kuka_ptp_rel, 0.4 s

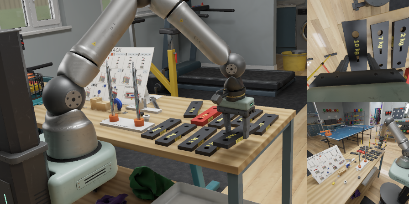R joints 12 42 -35 106 39 41 -64, 452 -314 844, 7 -1 -100, 10 99 0, 55. Torso joints 498. Base. Camera -554 -801 1294, 74 61 -28, 61 -79 -9

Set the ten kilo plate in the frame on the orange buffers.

PTP_REL {A1 -6.80, A2 -9.20, A3 -6.23, A4 -0.76, A5 -8.51, A6 9.18, A7 8.50}
GRIP(44.6)
